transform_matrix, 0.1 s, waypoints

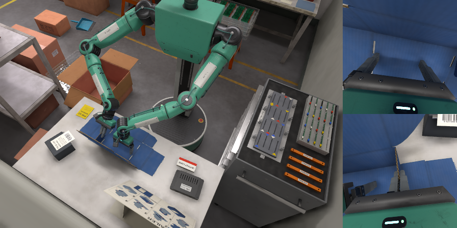R 663 -266 58, 63 -7 -77, -10 -100 1, 3. L 668 -118 17, 21 -2 -98, -9 -100 0, 104. Base. Camera 1104 327 1249, -53 -19 -82, -41 91 5
right matrix: 0.771 -0.097 0.629 0.663 -0.070 -0.995 -0.069 -0.266 0.633 0.009 -0.774 0.058; gripper: 0.003
left matrix: 0.972 -0.090 0.215 0.668 -0.089 -0.996 -0.017 -0.118 0.216 -0.003 -0.976 0.017; gripper: 0.104
base: 0.000 0.000 0.000

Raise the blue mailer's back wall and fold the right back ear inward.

right matrix: 0.840 -0.076 0.538 0.652 -0.055 -0.997 -0.056 -0.262 0.540 0.018 -0.841 0.040; gripper: 0.000
left matrix: 0.975 -0.077 0.211 0.668 -0.081 -0.997 0.009 -0.115 0.209 -0.025 -0.978 0.001; gripper: 0.105
base: 0.000 0.000 0.001
